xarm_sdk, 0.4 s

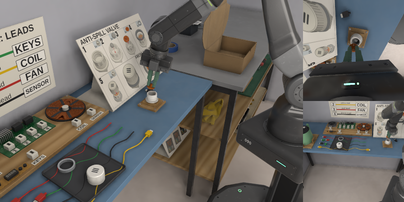R 319 -440 105, 11 -14 -98, -59 78 -17, 11. Camera 894 355 644, -49 -68 -54, -82 58 1
arm.set_servo_cartesian([319.3, -439.8, 104.6, -170.0, 0.2, -142.8])
arm.set_gripper_position(82)

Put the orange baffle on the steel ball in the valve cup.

arm.set_servo_cartesian([312.5, -443.1, 102.9, -169.7, 0.1, -142.4])
arm.set_gripper_position(0)
